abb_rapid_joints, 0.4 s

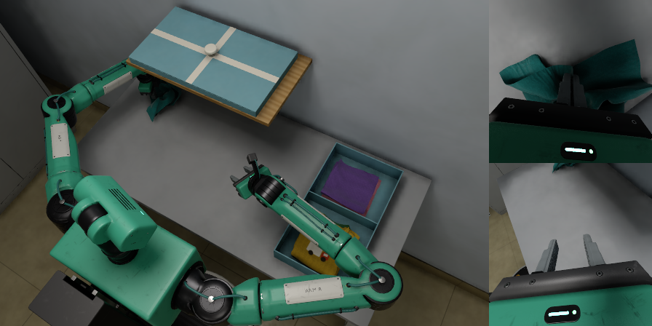R joints 96 57 -94 135 81 -37 16, 466 -67 226, 29 73 -62, 93 -37 0, 43. L joints 87 53 -101 62 93 -74 -56, 698 528 30, 4 3 -100, 91 42 5, 2. Torso joints 585. Base. Camera -51 -509 1452, 39 32 -86, 52 -85 -8
T_ROB_R: MoveAbsJ [96.0,57.4,-94.5,135.0,80.5,-37.2,15.6], vmax, fine, tool0;
T_ROB_R: g_MoveTo 43.2;
T_ROB_L: MoveAbsJ [86.5,52.8,-101.2,62.0,92.5,-74.5,-55.8], vmax, fine, tool0;
T_ROB_L: g_MoveTo 2.1;
Set_torso [584.8];
Set_base [0.0,0.0,0.0];

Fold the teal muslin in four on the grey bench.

T_ROB_R: MoveAbsJ [95.6,58.2,-94.4,134.8,82.0,-36.0,12.9], vmax, fine, tool0;
T_ROB_L: MoveAbsJ [87.8,63.1,-101.2,83.2,86.2,-72.9,-50.0], vmax, fine, tool0;
T_ROB_L: g_MoveTo 0.0;
